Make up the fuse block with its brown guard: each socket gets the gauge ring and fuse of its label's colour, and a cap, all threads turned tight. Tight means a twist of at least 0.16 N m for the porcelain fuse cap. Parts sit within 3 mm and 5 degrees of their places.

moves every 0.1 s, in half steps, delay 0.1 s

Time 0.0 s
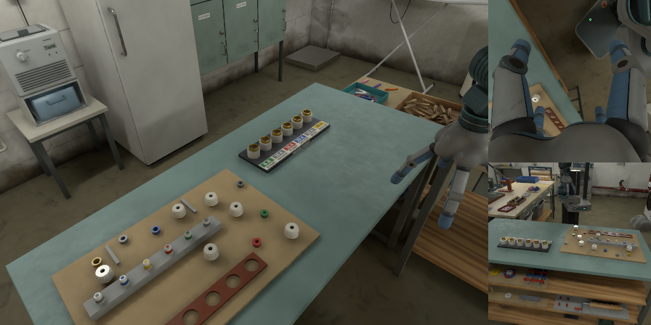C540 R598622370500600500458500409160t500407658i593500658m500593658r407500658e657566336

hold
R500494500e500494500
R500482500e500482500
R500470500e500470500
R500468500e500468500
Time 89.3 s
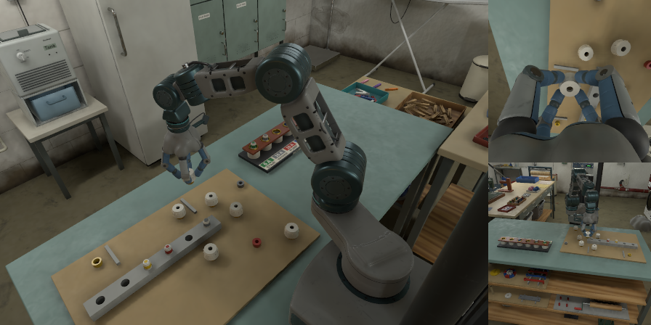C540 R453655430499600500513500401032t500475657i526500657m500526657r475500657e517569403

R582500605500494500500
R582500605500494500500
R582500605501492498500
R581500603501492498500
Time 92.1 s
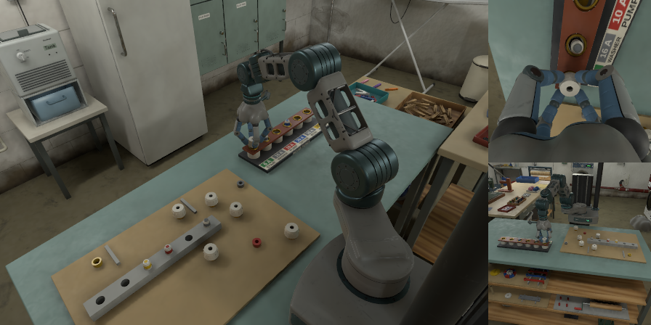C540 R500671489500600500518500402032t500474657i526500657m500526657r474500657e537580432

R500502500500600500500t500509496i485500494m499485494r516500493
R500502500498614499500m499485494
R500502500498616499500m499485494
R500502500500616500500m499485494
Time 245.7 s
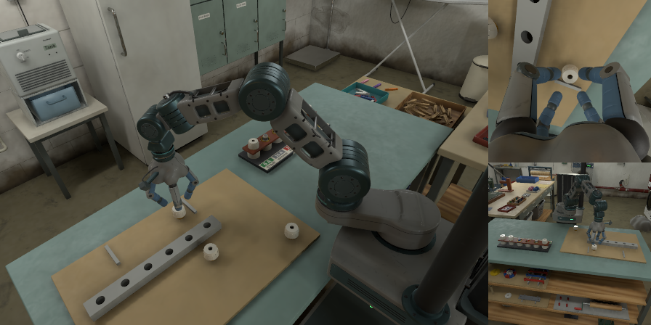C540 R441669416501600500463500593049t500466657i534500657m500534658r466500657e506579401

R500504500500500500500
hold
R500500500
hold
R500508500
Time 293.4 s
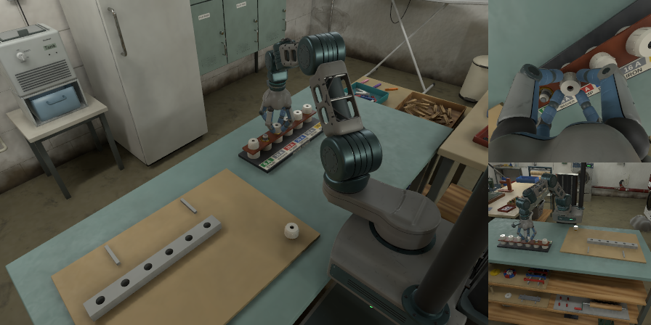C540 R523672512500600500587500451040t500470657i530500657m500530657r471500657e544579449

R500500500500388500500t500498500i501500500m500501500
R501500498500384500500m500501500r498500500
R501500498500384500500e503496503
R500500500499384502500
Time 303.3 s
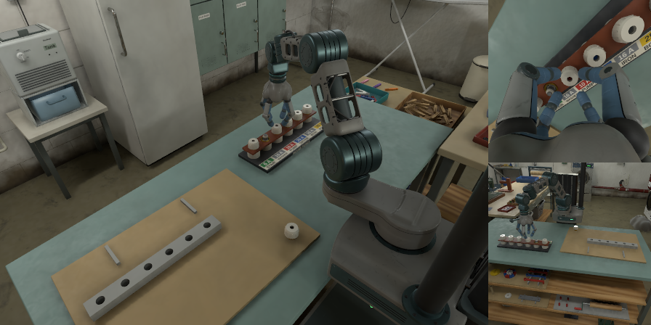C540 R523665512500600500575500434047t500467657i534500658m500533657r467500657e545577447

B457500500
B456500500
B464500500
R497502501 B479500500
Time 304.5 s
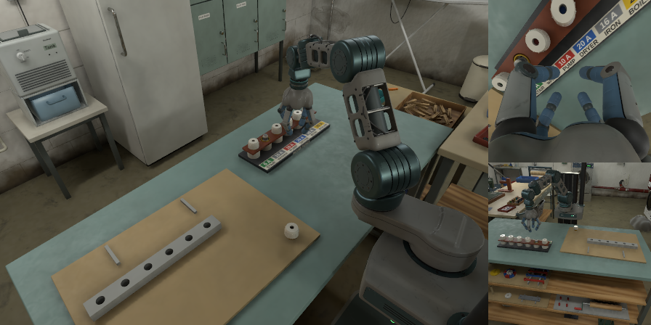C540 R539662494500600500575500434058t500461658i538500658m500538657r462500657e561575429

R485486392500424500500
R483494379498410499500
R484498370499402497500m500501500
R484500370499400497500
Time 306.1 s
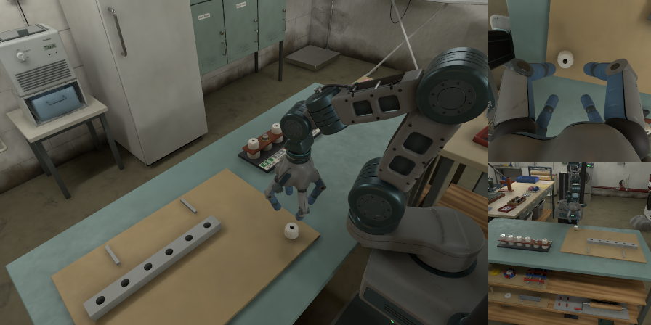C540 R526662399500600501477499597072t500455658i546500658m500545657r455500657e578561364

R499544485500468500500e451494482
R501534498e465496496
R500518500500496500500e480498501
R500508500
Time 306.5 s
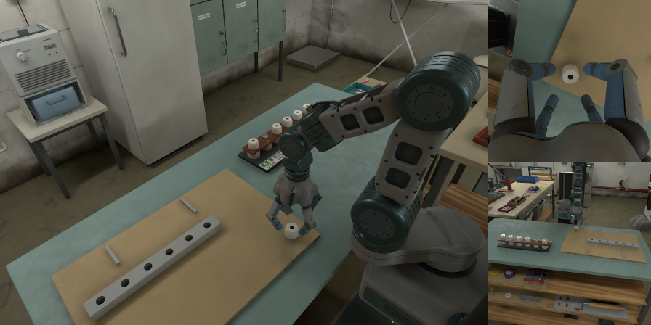C540 R525670394501600500455500589072t500455658i546500658m500545657r455500657e568560359

hold
hold
hold
R498518499t500512500i487500499m500488500r511500500
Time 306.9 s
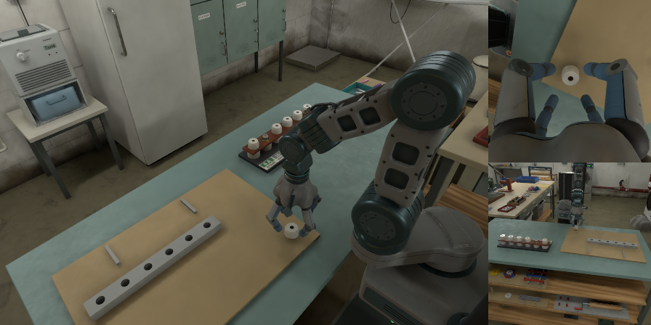C540 R525672394501600500455500589072t500455658i546500658m500545657r455500657e567560360

R496534499e469502514
R496540499t500511500i488500500m500488500r511500500e465502515
R498532499t500503499i495500499m500495499r504500499e471504510
R500520500t500502500i498500500m500497500r503500500e481502506
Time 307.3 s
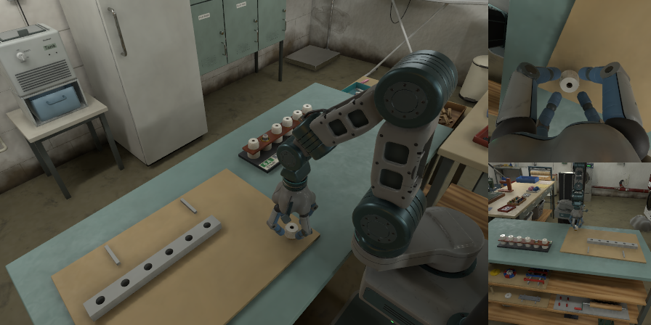C540 R525679394501600500455500589048t500467658i533500657m500534657r466500657e562560362

R500510500t500504499i495500499m500495499r504500499e491502501
Rt500501501i500500501m500499501r502500501e496502499
Rt500503499i495500499m500495499r504500499
Rt500499501i502500501m500502501r499500501
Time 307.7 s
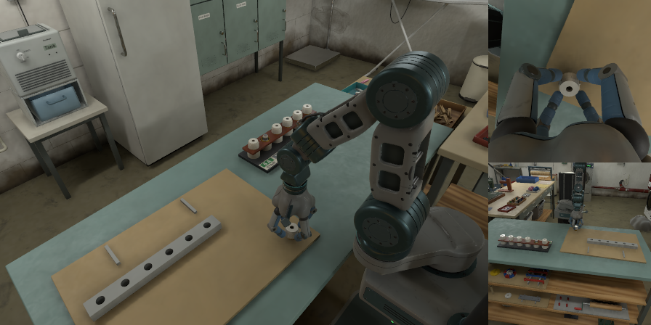C540 R525681394501600500455500589042t500469657i531500657m500531657r469500657e559561363

Rt500499500m500502500
hold
Rt500505500i495500500m500495500r504500500
Rt500505500m500495500r505500500
Rt500505500r505500500
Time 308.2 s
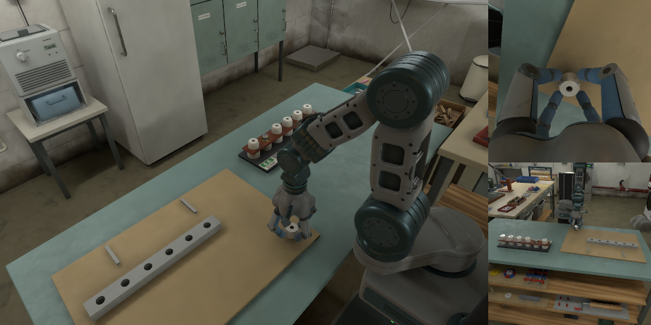C540 R525681394501600500455500589043t500469657i531500658m500531657r469500657e559560363

Rt500505500i495500500m500495500r505500500
Rt500502499i497500499m500497499r503500499
Rt500505497i492500496m500491496r508500496
Rt500509496i486500494m500486494r514500494
Rt500510496i485500493m500484493r516500493
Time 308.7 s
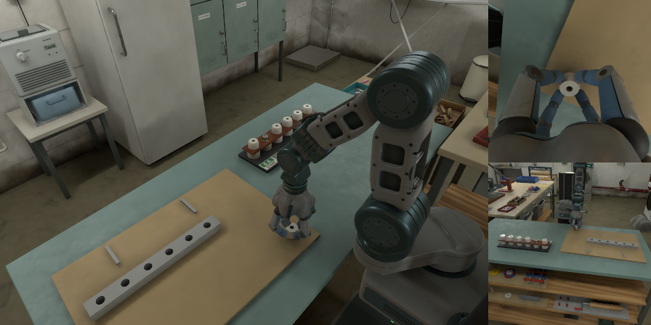C540 R525681394501600500455500589035t500473657i526500658m500527658r472500658e559560363

R502490501
R502472501t500506498i491500496m500490496r510500496
R500446500e531496458
R500418500i490500496m500489495r511500495e541496443
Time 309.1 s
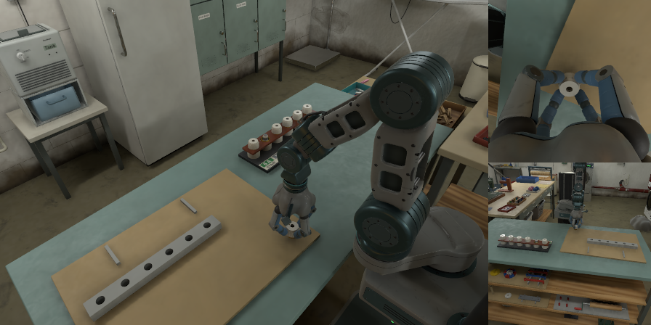C540 R525678394501600500455500589033t500474657i525500657m500527657r473500657e561560361

R498404516500494500500t500508497i488500495m500487495r513500495
R493404548500482500500t500509496i487500494m500486494r514500494
R487426587498456499500i486500494m500485494r515500494
R485460616499424497500
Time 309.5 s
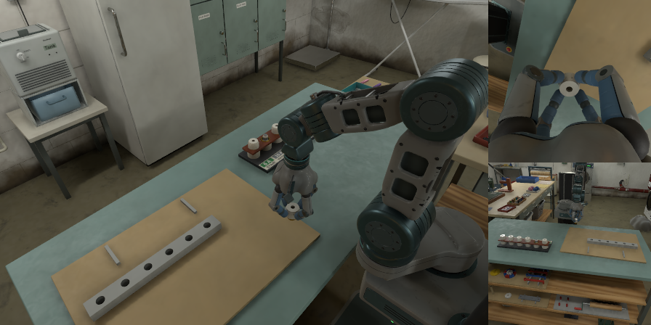C540 R524662396500600501452499588033t500474657i525500657m500526657r473500657e569560353

R483486632501404498500
R483498639500396500500m500485493
R483500637500394500500
R484500635500394500500
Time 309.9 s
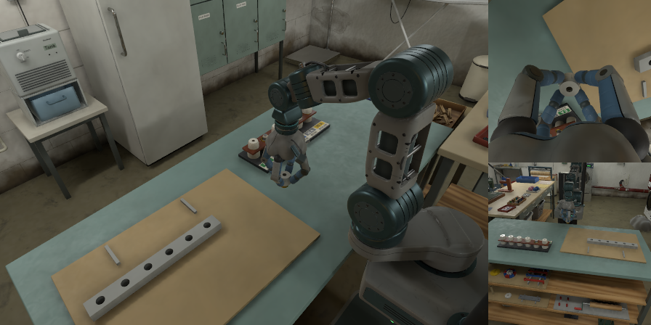C540 R521655420501600500413500549033t500474657i525500657m500526657r473500657e561560372

R484500635500396500500
R484500635501396503500
R481500636501394503500e476532611
R481500636501394503500e476538611
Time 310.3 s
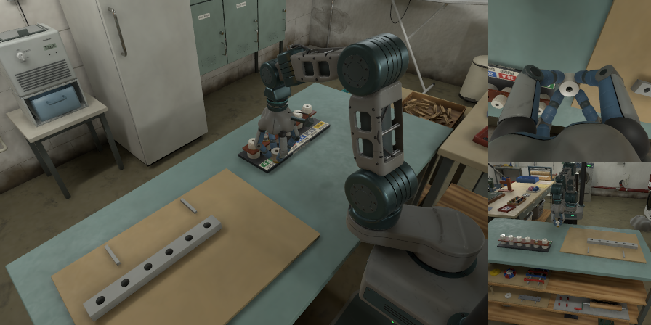C540 R517655451501600499406501467033t500474657i525500657m500526657r473500657e555564396

R482502634502396501500
R483500632502398501500
R484502622501406503500
R485506608501416503500
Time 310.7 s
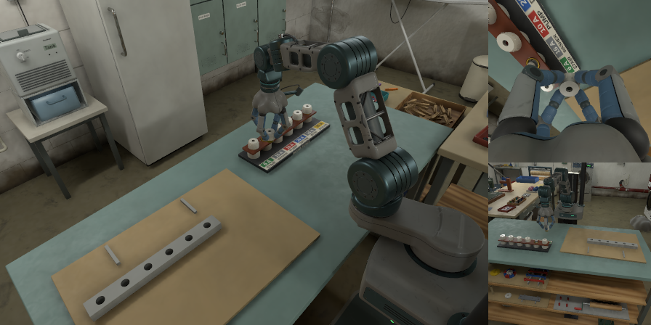C540 R514655479501600499454500411033t500474657i525500657m500526657r473500657e551573420

R489512588501430503500
R491522565501444503500
R494526540502462501500
R496526518502482501500
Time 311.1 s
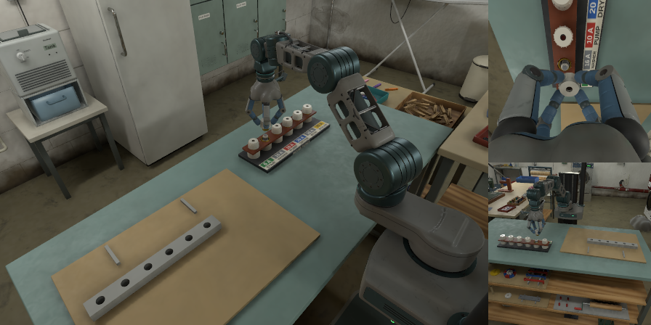C540 R512657498501600499504499400033t500474657i525500657m500526657r473500657e550585438

R499518504
Rt500506498i491500497m499490496r511500496
R500502500m499490496
Rm499490496
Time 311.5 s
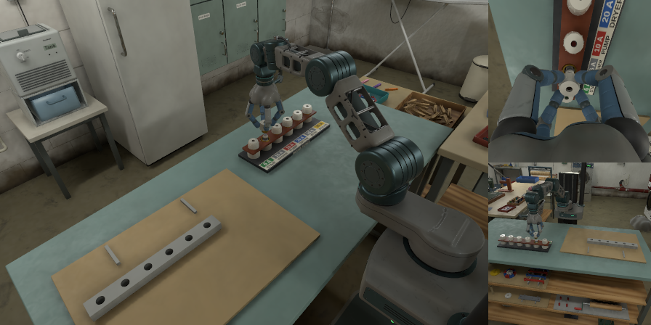C540 R512661500501600500513499401033t500474657i525500657m500526657r473500657e549588440

Ri490500496m499489496
R500500500
R502512501502492501500
R502526501500486500500
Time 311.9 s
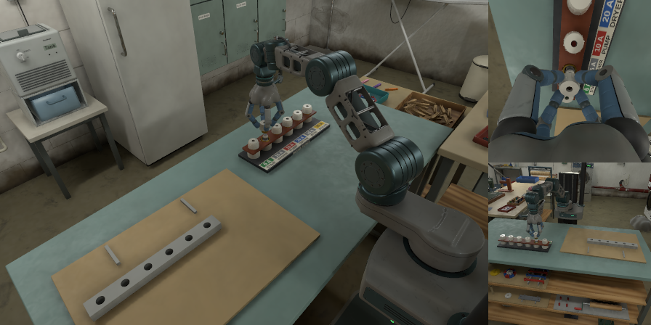C540 R511661500501600500512500401033t500474657i525500657m500527657r473500657e549588440

R502534501500490500500
R502536501
R500528500
R500520500t500507497i489500495m499488495r512500495
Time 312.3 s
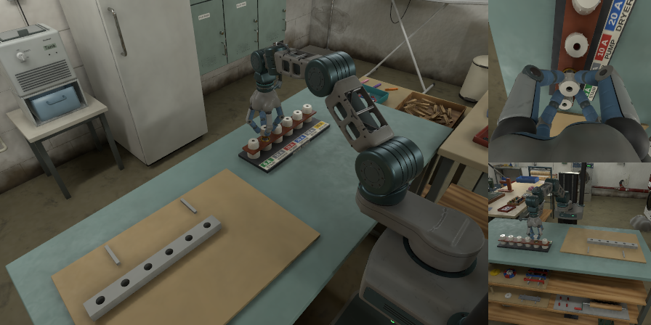C540 R512668500500600500519500402033t500474657i525500657m500527657r473500657e549589440

R500514500m499488495
R500508500500502500500m499488495
R500504500500518500500t500506498i491500496m499489495r511500495
R498502499500542500500m499489496
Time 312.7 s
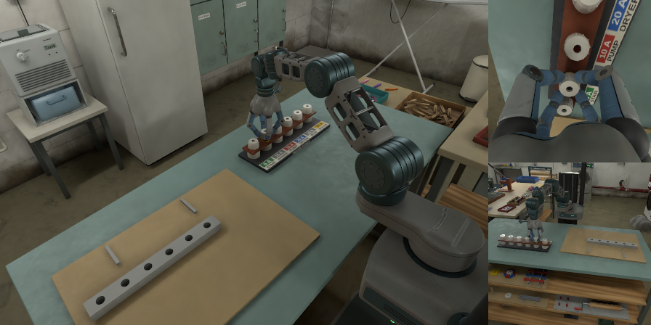C540 R512671500500600500518500402033t500474657i525500657m500526657r473500657e549590441

R498502499500576500500i490500496m499489496
R498502499500600500500t500507497i488500495m499487495r513500495
R498502499500612500500t500508496i486500494m499485493r514500494e489510489
R498502499500616500500t500509496m499485493r515500494
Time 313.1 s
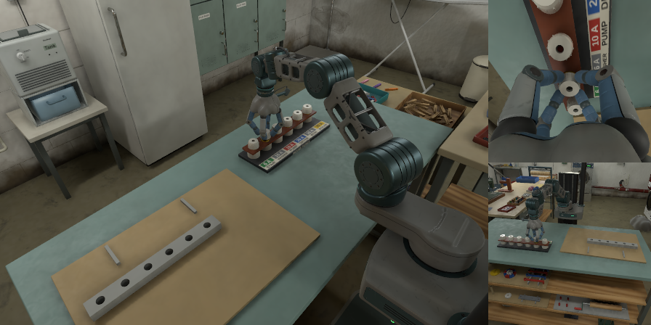C540 R512671500500600500479500402033t500474657i526500657m500526657r473500657e548590440

R498502499500616500500t500509497m499485493
R500502500500616500500i486500494m499486494
R500502500500616500500m499485494
R498502499500616500500
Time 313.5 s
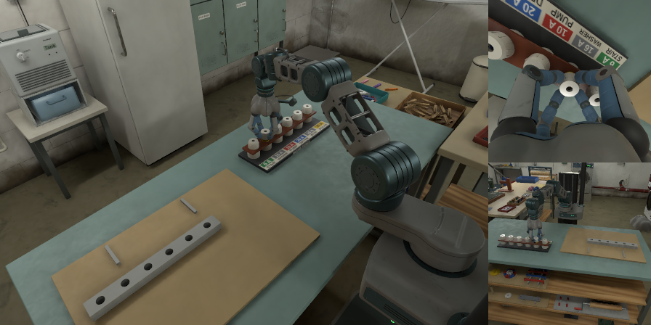C540 R512671500500600500409500458033t500474657i525500657m500526657r473500657e547592439

R498502499500616500500
R498502499500616500500e491514495
R500502500500616500500
R499502502500616500500
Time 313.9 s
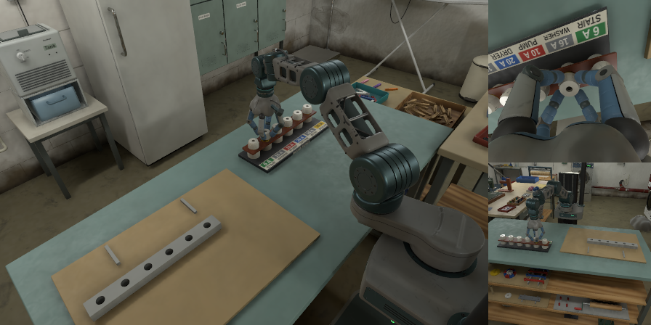C540 R512671500500600500408500540033t500474657i525500657m500526657r473500657e545593438

R499502502500616500500
R500502500500616500500
R500502500500616500500
R500502500500616500500
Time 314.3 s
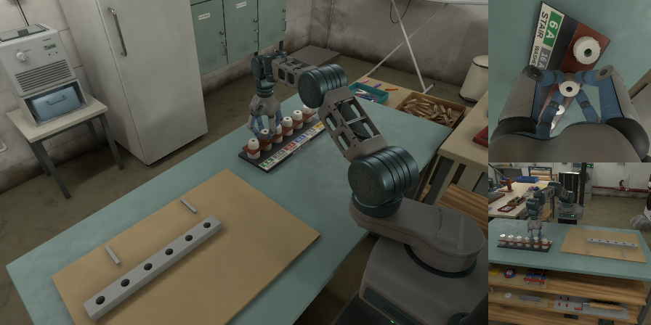C540 R512672500500600500468500595033t500474657i525500657m500526657r473500657e544595437

R500502500500616500500e496514494
R500502500500616500500
R500502500500616500500
R500502500502616501500
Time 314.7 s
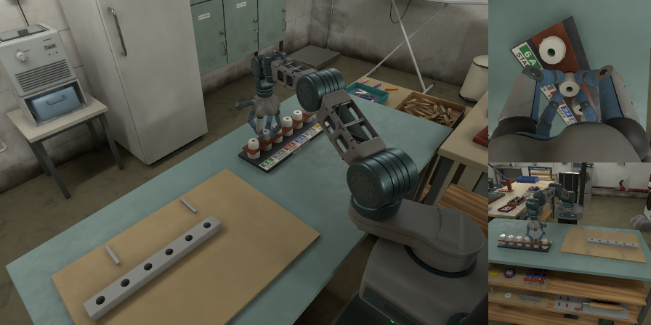C540 R511672500501600500539500592033t500474657i525500657m500526657r473500657e543598437

R500502500502616501500
R501502498500616500500
R500502500500616500500e496514499
R501502498500616500500
